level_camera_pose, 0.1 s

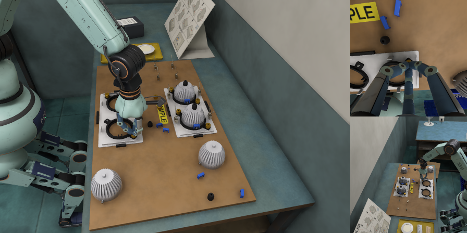R -111 587 551, -1 100 0, -40 0 -91, 0, tips 0 -7 148, 8 5 148, -8 5 148. Base. Camera 637, 3 69 73, 100 -4 0
R472647388499600500460500409000t500500500i500500500m500500500 B500500500

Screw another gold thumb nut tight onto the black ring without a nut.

R472648388499600500459500409000t500506497i494496496m507496496
